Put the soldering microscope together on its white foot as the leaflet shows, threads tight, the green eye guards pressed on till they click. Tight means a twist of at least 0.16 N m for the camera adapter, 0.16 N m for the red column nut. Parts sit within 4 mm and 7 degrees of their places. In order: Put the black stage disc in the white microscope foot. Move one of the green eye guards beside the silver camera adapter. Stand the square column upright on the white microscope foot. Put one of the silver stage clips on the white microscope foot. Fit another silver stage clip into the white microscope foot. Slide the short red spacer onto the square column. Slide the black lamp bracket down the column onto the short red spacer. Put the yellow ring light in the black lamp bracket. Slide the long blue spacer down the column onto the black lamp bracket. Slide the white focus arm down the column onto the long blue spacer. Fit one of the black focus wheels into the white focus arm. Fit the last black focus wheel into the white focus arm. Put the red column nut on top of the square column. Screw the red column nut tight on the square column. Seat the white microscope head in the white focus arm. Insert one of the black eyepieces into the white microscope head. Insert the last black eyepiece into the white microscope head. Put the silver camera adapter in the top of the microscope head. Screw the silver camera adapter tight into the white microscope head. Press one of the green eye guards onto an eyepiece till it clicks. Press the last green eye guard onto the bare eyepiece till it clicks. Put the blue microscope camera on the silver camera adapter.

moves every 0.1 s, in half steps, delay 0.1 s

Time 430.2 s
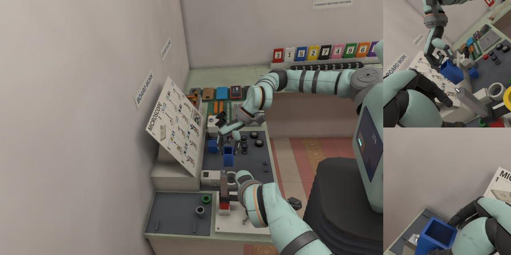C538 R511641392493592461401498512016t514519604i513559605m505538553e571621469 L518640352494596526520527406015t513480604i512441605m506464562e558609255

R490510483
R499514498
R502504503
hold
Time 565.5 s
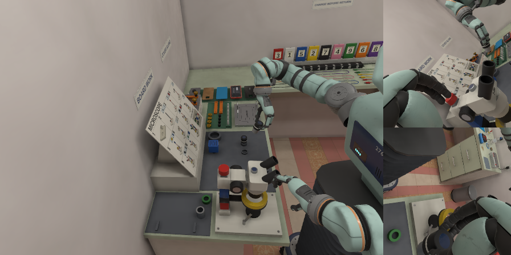C538 R549644432462592509533523408024t513521604i518557605m503557605e583628505 L545640347478588542540547421054t512494605i517427605m503427605e603640256

R522440419505492520500
R522452412505492520500
R525468406505492520500
R526486403505492520500
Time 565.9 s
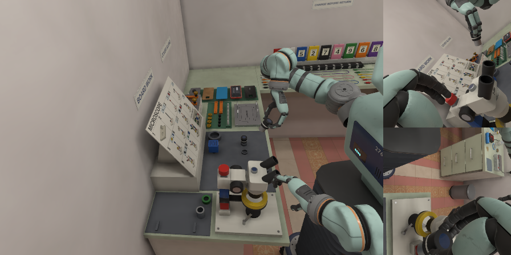C538 R553632414449585511534532412024t513521604i518557605m503557605e569618490 L545640347478588541540547421054t512494605i517427605m503427605e603640256

R526502403502490520500
R526516403501490518500e449490402
R526522403503492517500e452494396
R525524406503492517500
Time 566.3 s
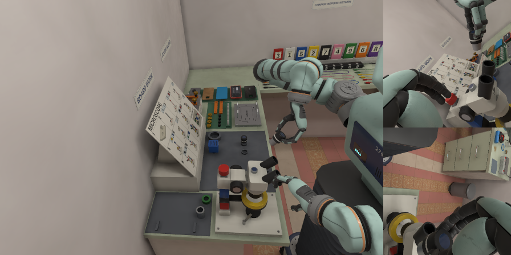C538 R558634392437576511534541415024t513521604i518557605m503557605e558613469 L545640347478588542540547421054t512494605i517427605m503427605e603640256

R523524410503492517500
R517522423502494515500
R500524453501496509500
R488524484
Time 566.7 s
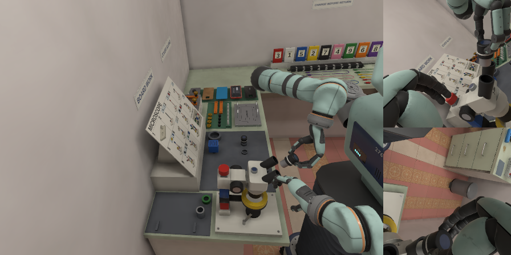C538 R561639374428568511533548418024t513521604i518557605m503557605e554611451 L545640346478588542540547421054t512494605i517427605m503427605e602640256

R488514500498498501500
hold
Rt500516496
hold
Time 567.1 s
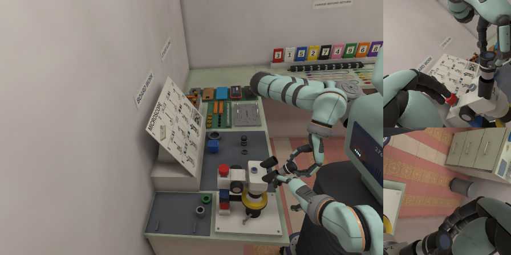C538 R559642373427568510533548418024t513521604i518557605m503557605e553614451 L545640347478588542540547421054t512494605i517427605m503427605e602640256

hold
hold
R501498506
hold
